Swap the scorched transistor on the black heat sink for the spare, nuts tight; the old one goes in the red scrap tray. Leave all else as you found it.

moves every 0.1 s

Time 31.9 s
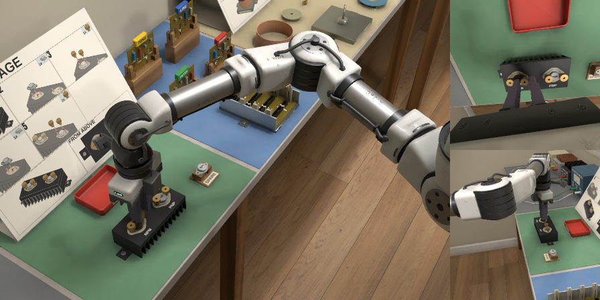C545 R461731435499600500553500585020e541669476

R500500500500557500500
R500500500500557500500
R500500500500558500500
R500500500500558500500e499498499
R500500500500557500500
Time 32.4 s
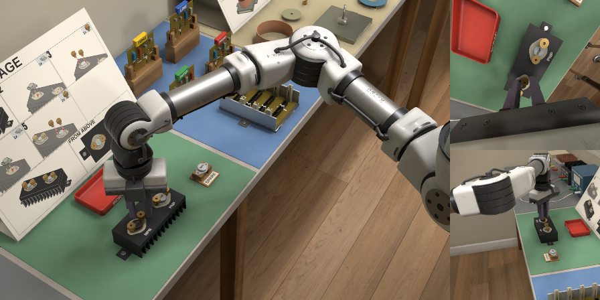C545 R461731435500600500600500496020e541667475

R500500500500557500500
R500500500500557500500
R500500500500557500500
R500500500500557500500
R500500500500558500500
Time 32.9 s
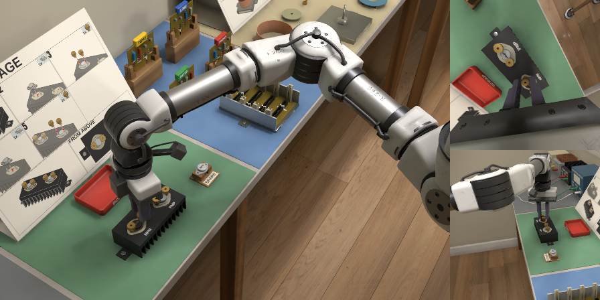C545 R461731435500600500547500412020e541664475

R500500500501558500500
R500500499500557500500
R500504499500557500500
R500506500500553501500
R500505500500534500500
